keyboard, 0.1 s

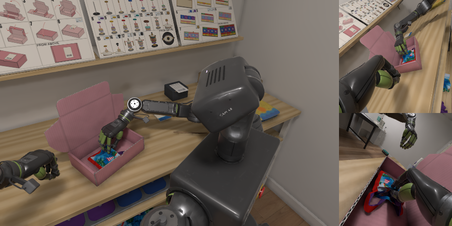R -243 668 676, -24 92 -29, -59 -38 -72, 5, tips 15 38 124, 21 57 127, 4 59 126, -13 60 123, -30 63 111. L -360 563 455, 7 96 28, -24 29 -93, 0, tips 14 -40 123, 21 -49 125, 4 -51 125, -13 -51 121, -27 -53 109. Base. Camera 1466, 1 57 82, 100 -2 0

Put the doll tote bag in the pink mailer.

R> z35 thumb 0 -2 -1 index 0 2 0 middle -1 4 0 ring 1 -2 -1 little -1 2 0
